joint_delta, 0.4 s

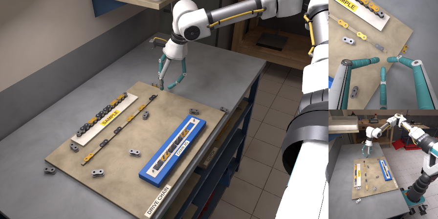R joints -33 112 33 116 95 -61 126, 586 -406 72, 26 7 -96, 7 -100 -5, 24, tips 0 -18 199, 16 9 200, -16 9 200. Torso joints 277. Base. Camera 104 314 694, 43 -63 -65, -84 -54 -3

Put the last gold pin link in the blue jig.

R428516514394502587601501t500500500i500500500m500500500 B500500500
